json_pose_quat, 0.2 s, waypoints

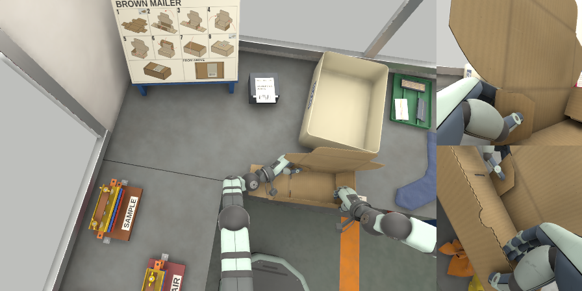R 496 -99 871, -5 -9 -99, 95 29 -8, 27, tips 12 18 104, 17 56 104, 3 59 105, -10 67 102. L 603 41 859, 5 -93 -36, -89 12 -44, 0, tips 15 -36 101, 17 -52 106, 5 -46 105, -10 -40 101. Base. Camera 304 302 1827, 32 6 -94, 17 -98 0
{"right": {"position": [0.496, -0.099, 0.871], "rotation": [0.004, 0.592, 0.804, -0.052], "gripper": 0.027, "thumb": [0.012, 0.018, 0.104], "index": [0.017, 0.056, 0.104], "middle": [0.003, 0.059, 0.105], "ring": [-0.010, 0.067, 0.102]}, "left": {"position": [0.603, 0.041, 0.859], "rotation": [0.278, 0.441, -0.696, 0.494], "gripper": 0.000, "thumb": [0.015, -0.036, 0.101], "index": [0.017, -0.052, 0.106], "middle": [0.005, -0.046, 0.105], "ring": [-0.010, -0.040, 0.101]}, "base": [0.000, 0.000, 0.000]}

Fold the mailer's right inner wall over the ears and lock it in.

{"right": {"position": [0.497, -0.098, 0.871], "rotation": [0.004, 0.593, 0.804, -0.051], "gripper": 0.025, "thumb": [0.013, 0.021, 0.104], "index": [0.017, 0.058, 0.105], "middle": [0.003, 0.060, 0.105], "ring": [-0.010, 0.056, 0.102]}, "left": {"position": [0.600, 0.040, 0.854], "rotation": [0.281, 0.440, -0.699, 0.489], "thumb": [0.008, -0.060, 0.086], "index": [0.016, -0.026, 0.093], "middle": [0.004, -0.035, 0.099], "ring": [-0.009, -0.038, 0.100]}}
